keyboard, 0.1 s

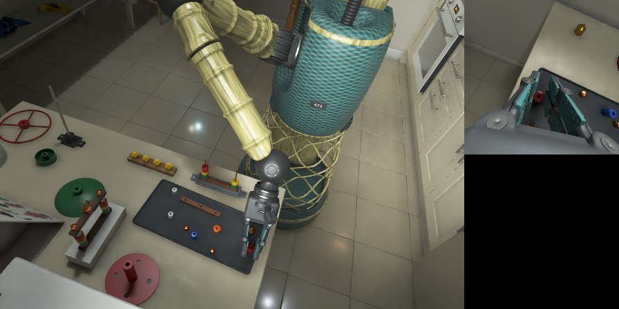R 139 772 351, -13 81 -57, -98 0 22, 20. Base. Camera 818, 8 75 66, 99 -11 0

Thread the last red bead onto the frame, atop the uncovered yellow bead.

> a4 r12 w10 x20
